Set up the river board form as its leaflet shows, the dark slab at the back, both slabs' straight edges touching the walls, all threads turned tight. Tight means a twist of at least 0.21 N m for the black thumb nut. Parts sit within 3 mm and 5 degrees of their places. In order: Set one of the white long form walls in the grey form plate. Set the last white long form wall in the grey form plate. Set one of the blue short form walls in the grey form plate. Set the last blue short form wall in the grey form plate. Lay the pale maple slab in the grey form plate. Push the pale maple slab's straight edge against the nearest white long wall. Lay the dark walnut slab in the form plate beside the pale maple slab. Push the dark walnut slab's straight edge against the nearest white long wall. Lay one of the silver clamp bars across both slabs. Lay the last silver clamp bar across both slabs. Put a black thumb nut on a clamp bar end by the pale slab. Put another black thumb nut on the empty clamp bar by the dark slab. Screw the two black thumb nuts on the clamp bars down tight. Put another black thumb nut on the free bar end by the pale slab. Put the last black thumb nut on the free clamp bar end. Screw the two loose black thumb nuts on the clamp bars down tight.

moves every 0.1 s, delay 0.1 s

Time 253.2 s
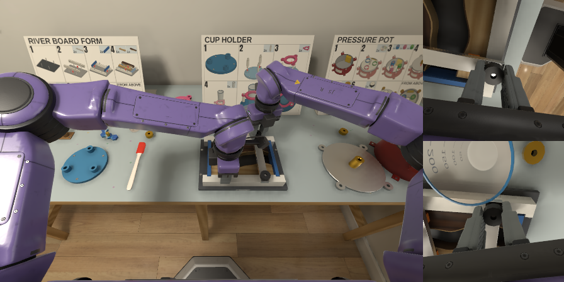C551 R537622348500600500599500517027e599562291 L507622308500600500492500400027e426548299 E500552

R500500501500565499500 L500500500500565500500
R500500501500544499500 L500500500500544500500
hold
R500500500500510499500 L500500500500510500500
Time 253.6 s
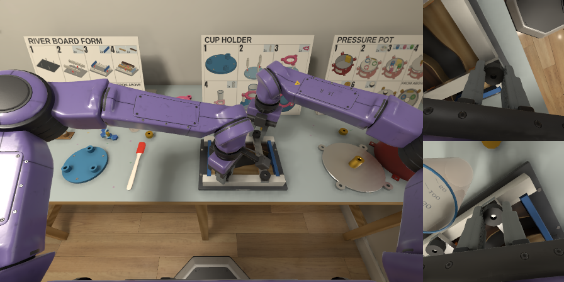C551 R537622349499600500589500455027e599564292 L507622308500600500435500424027e426547299 E500552

hold
hold
hold
hold
R500500501500500499512 L500500500500500500512
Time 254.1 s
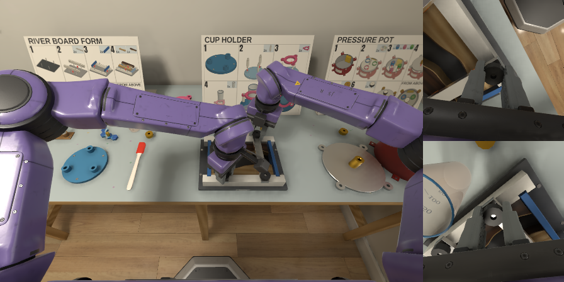C551 R537622348499600500587500450027e599564292 L507622308500600500431500427027e426547299 E500552

hold
hold
hold
R500500499500488500500 L500500500500488500500
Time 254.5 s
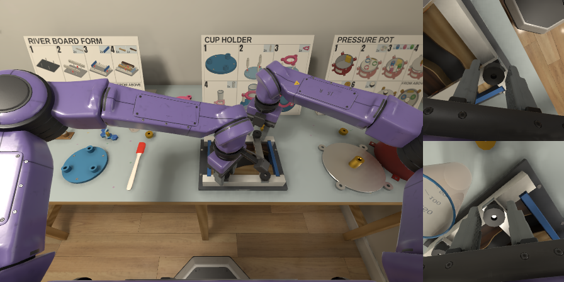C552 R537622349500600500587500450039e599564292 L507622308500600500431500428039e426547298 E500552

R500500499500467500500 L500500500500467500500
R500500499500446500500 L500500500500447500500
R500500500500433500500e500495499 L500500500500433500500
R500500500500427500500 L500500500500427499500
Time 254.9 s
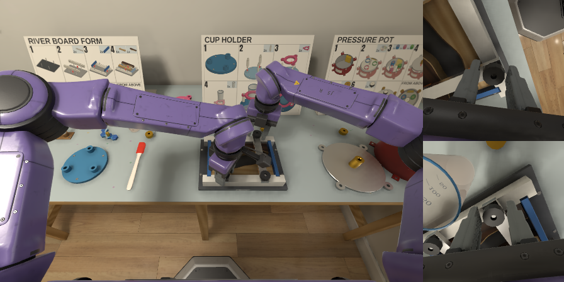C551 R537622348500600500596500472039e599563292 L507622308500600500450500414039e426547299 E500552

R500500500500425500500 L500500500500424499500
R500500500499424500500 L500500500500423500500
R500500500499423500500 L499500500500423500500
R500500500499435500500 L499500500500435500500
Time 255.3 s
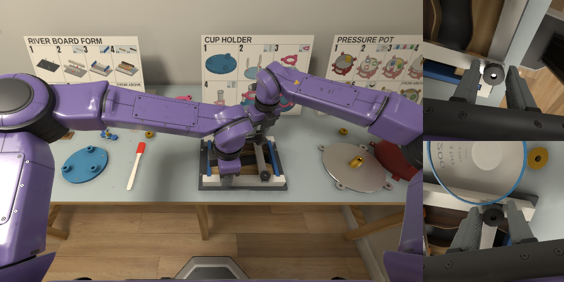C551 R537622349500600500589500545039e598561291 L507622308501600500523500403039e425549299 E500552

R500499500500455501500 L499500500500456500500
hold
hold
R500500500500497500461 L501499500500497500461
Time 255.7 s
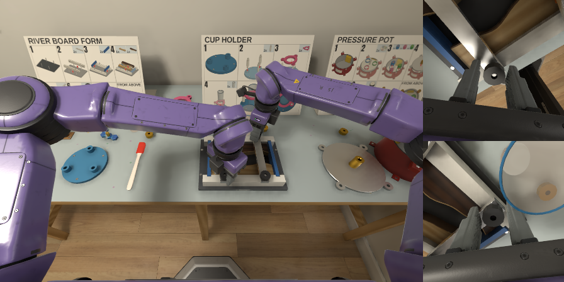C551 R537622349500600500551500586039e598559291 L507622308501600500571500429039e425550299 E500552

hold
R500500500
hold
R500500500500512500500 L500500500500512500500
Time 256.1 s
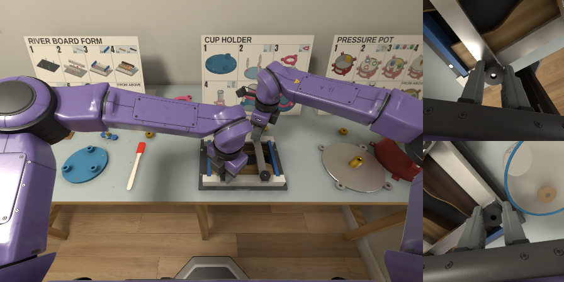C551 R537622349500600500549500587027e598559291 L507622308501600500573500431027e425550300 E500552

R500500500500533500500 L500500500500533500500
R500500500500554500500 L500500500501553500500
R500500500500567500500e502510501 L500500500501567500500
R500500500500573500500 L500500500501573500500
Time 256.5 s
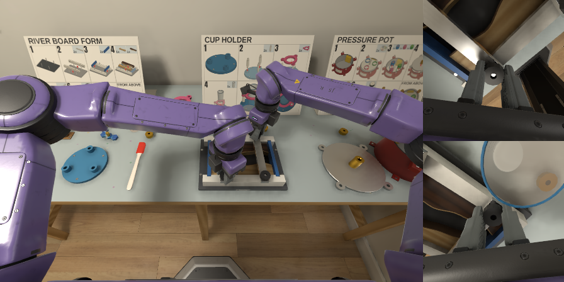C551 R537622348500600500574500567027e598560291 L507622308501600500547500412027e425549299 E500552

R500500500500575500500 L500500500501576500500
R500500500500576500500 L500500500501576500500
R500500500500577500500 L500500500500577500500
R500500500500565500500 L500500500500565500500
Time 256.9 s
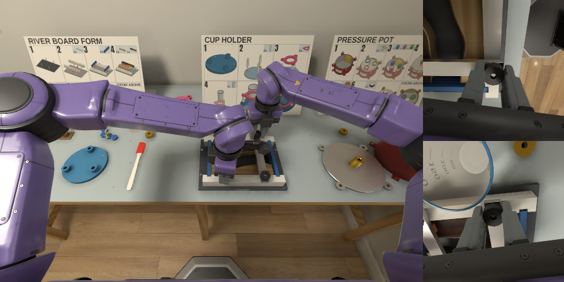C551 R537622348500600500600500507027e599563291 L507622308500600499483500402027e426548299 E500552

R500500500500545500500 L500500500500544500500
hold
hold
hold
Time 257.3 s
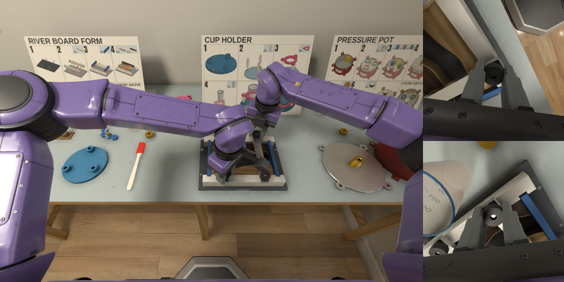C551 R537622348500600500588500452027e599564291 L507622308500600499433500426027e426547299 E500552

hold
L500500500500501500500
hold
hold
hold
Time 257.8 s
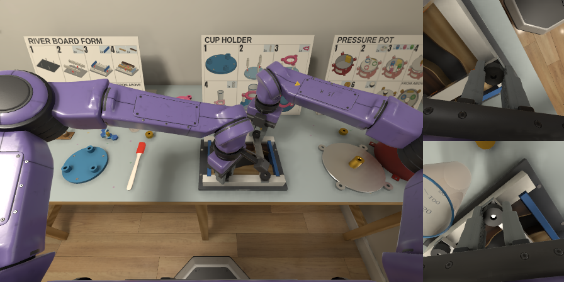C551 R537622348500600500587500451027e599564291 L507622308500600499431500427027e426547299 E500552

R500500500500500500512 L500500500500500500512
hold
hold
R500500500
R500500500500488500500 L500499500500488500500
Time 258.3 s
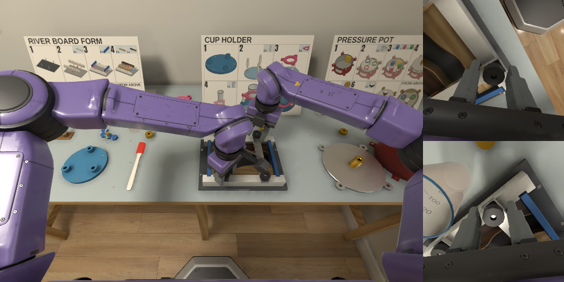C552 R537622348500600500587500451039e599564291 L507622308500600499431500427039e426547299 E500552

R500500500500467500500 L500499500500467500500
R500500500500447500500 L500500500500447500500
R500500500500433500500 L500500500501433500500
R500500500500427500500 L500500500501427500500
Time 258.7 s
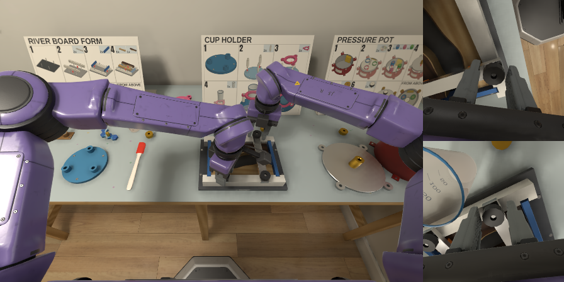C551 R537622348500600500598500480039e599563291 L507622308500600499458499409039e426547299 E500552

R500500500500424500500 L500500500500425500500
R500499500500424500500e498494500 L500500500500424500500
R500500500500423500500 L499500500500423500500
R500499500500435500500 L499500500500435500500
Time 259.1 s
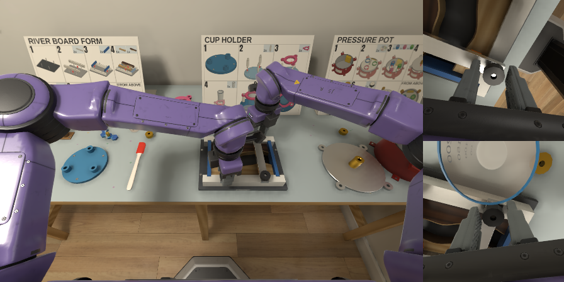C551 R537622349500600500584500554039e598561291 L507622309500600500532500405039e426549299 E500552

R500500500500456500500 L499500500500456500500
hold
hold
R500499500500497500461 L501500500500497500461
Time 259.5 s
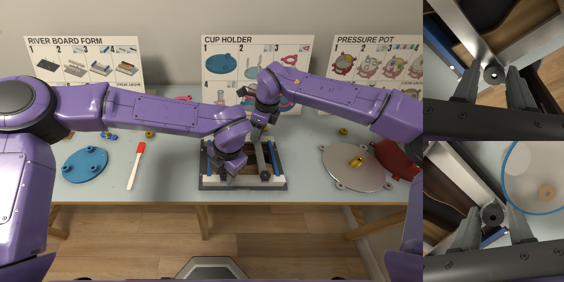C551 R537622349500600500551500586039e598559291 L507622309500600500571500430039e425550299 E500552

hold
L500500500501499500500
hold
R500499500500512500500 L500500500501511500500
R500499500500533500500 L500500500500533500500
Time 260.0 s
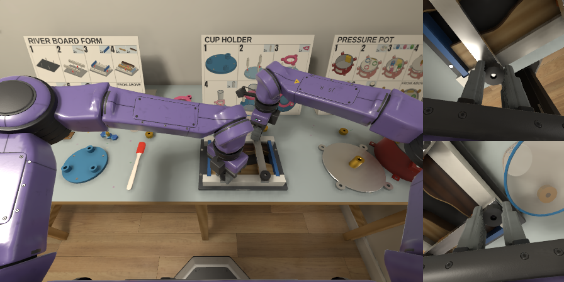C551 R537622348500600500549500587027e598559291 L507622308500600500573500431027e425550299 E500552

R500500500500553500500 L500500500500553500500
R500500500500567500500 L500500500501567500500
R500500500500573500500 L500500500500573500500
R500500500500575500500 L500500500500576500500
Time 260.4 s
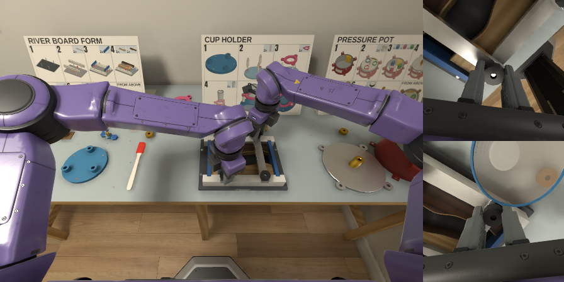C551 R537622348500600500580500560027e598560291 L507622308500600500540500408027e426549299 E500552

R500500500500576500500e502511501 L500500500500577500500
R500500500500577500500 L500500500500577500500
R500500500500565500500 L500500500500565500500
R500500500500545500500 L500500500500544500500
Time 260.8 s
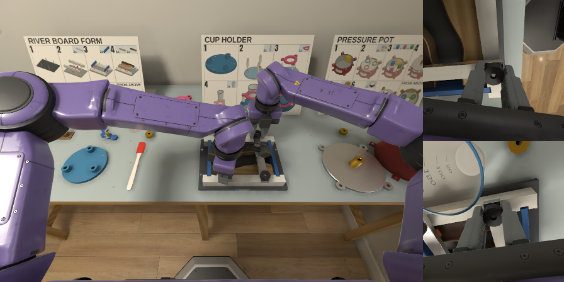C551 R537622348500600500599500488027e599563291 L507622308500600499464500407027e426547299 E500552

hold
hold
hold
hold
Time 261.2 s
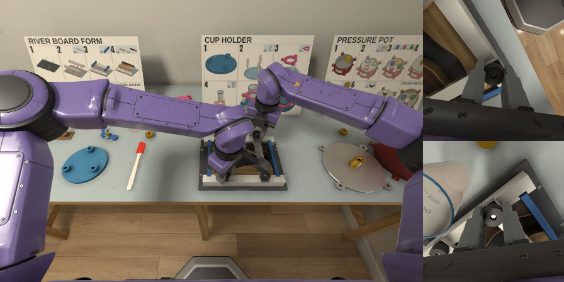C551 R537623348500600500587500451027e599565292 L507623308500600499432500427027e427547299 E500552

hold
R500499500500500500512 L500500500500500499512
hold
hold
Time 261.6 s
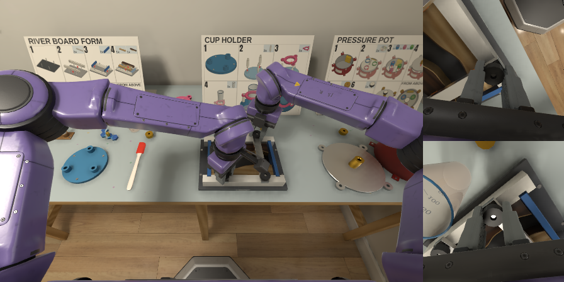C551 R537623348500600500587500450037e599565292 L507623308500600499431500427039e426547299 E500552

R500500500 L500499500500500500500
R500500500500488500500 L500499500500489500500
R500500500500467500500 L500499500500468500500
R500500500500447500500 L500500500500447500500
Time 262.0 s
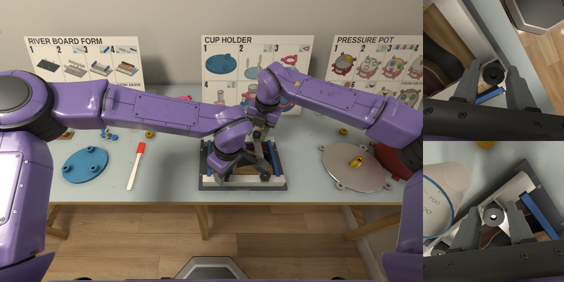C551 R537622348500600500588500452039e599565291 L507622308501600499432500426039e426547299 E500552

R500500500500433500500 L499500500500433500500
R500500500500427500500 L499500500500427500500
R500500500500424500500 L500500500500424500500
R500499500500423500500 L500500500500423500500
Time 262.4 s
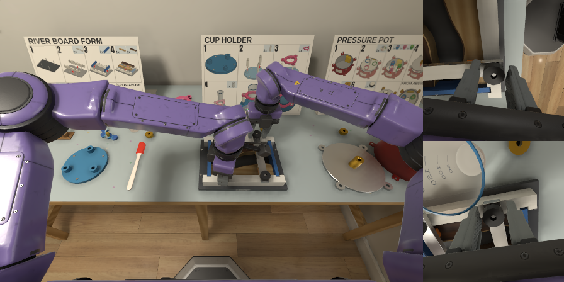C551 R537622349500600500600500498039e599562291 L507622308501600500475500403039e426548299 E500552

R500500500500423500500 L500500500500423500500
R500499500500435500500e499497500 L500500500500435500500
R500500500500456500500 L500500500500456500500
hold
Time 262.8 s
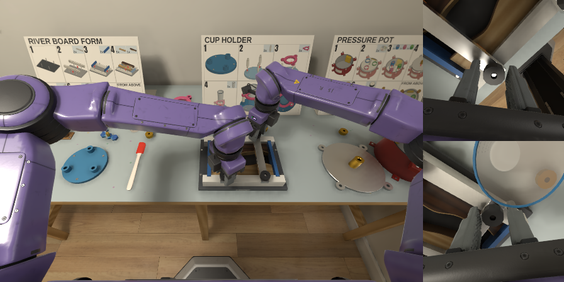C551 R537622349500600500566500575039e598559291 L507622308500600500557500418039e425550299 E500552

hold
R500500500500497500461 L500500500500497500461
hold
hold
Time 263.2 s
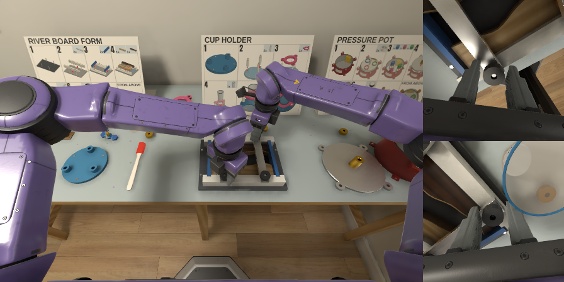C551 R537622348500600499549500587027e598560291 L507622309500600500573500431034e425550299 E500552

hold
R500500500500512500500 L499500500500512500500
R500500500500533500500 L499500500500533500500
R500500500500554500500 L499500500500553500500
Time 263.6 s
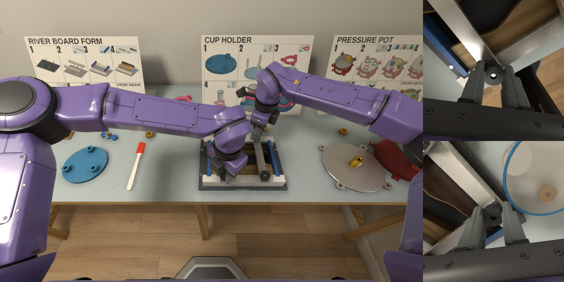C551 R537622348500600499553500585027e598560291 L507622309501600500570500428027e425550300 E500552

R500500500500567500500 L499500500500567500500
R500500501500573500500 L499500500500574500500
R500500501500575500500 L499500500500576500500
R500500501500576500500 L499500500500577500500
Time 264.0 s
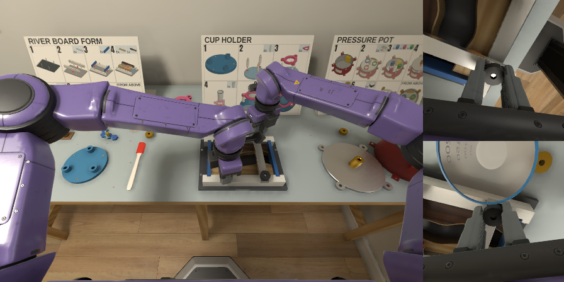C551 R537622348500600499593500536027e598561291 L507622308501600500513500401027e425549299 E500552

R500500501500577499500 L499500500500577500500
R500500501500565499500 L499500500500566500500
R500500501500545499500 L499500500500545500500
hold
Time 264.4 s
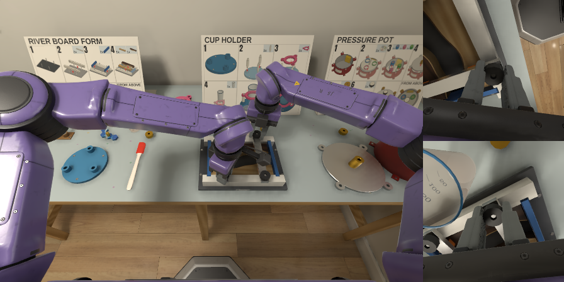C551 R537622349500600500595500470027e599564292 L507622308500600499448500414027e426547299 E500552

hold
hold
hold
hold
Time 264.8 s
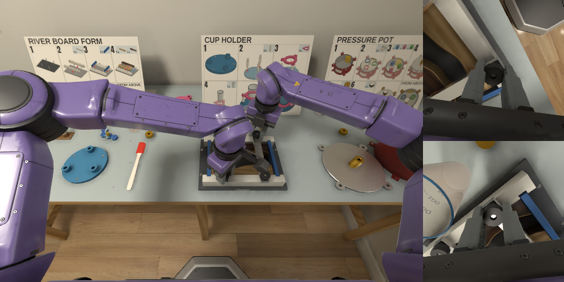C551 R537622349499600500587500450027e599564292 L507622308500600499432500427027e426547299 E500552

R500500501500500499512 L499500500500500500512
hold
R500500500
R500500499500499500500
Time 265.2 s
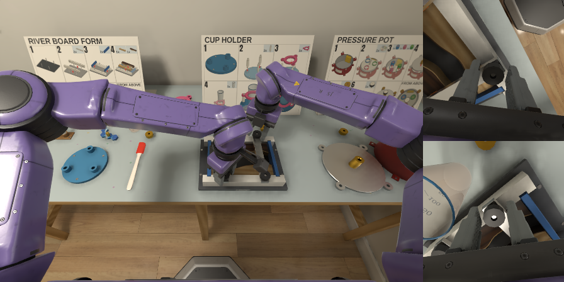C552 R537623349500600500587500450039e599564292 L507623308500600499432500427039e426547298 E500552

R500500499500488500500 L501500500500489500500
R500500499500467500500 L501500500500468500500
R500500500500447500500 L500500500500447500500
R500500500500433500500 L500500500500433500500
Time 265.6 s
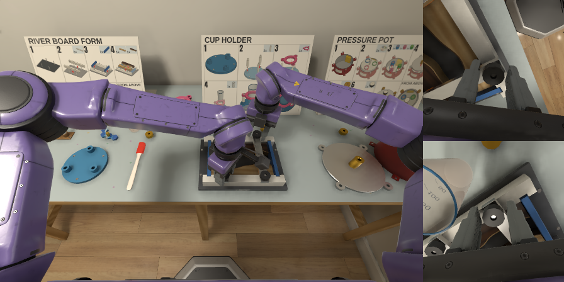C551 R537623348500600500593500464039e599564292 L507623308500600499443500418039e426547299 E500552

R500500500500426500500e499496500 L500500500500427500500
R500499500500424500500 L500500500500424500500
R500499500500423500500 L500500500500424500500
R500500500500423500500 L500500500500423500500
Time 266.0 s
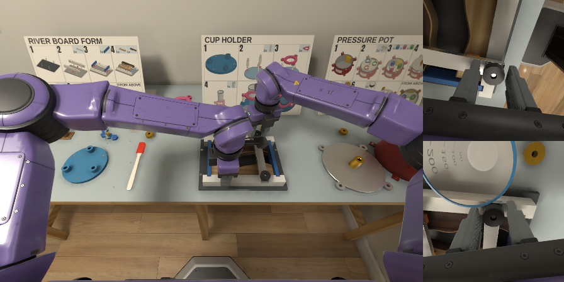C551 R537623349500600500593500537039e598562292 L507623308501600500513500401039e426548299 E500552

R500500500499435500500 L500500500500435500500
R500500500499456500500 L500500500500456500500
R500500500
hold
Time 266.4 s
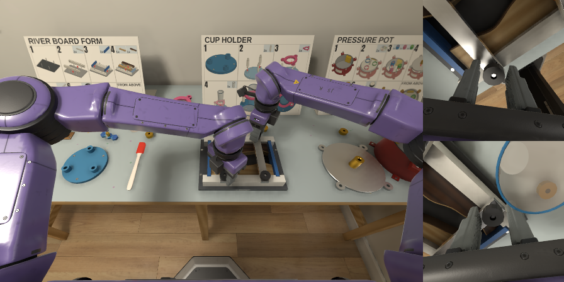C551 R538623349501600500553500585039e598560291 L507623308501600500569500428039e425550300 E500552

R500499500500497501461 L500499500500497500461
hold
hold
hold
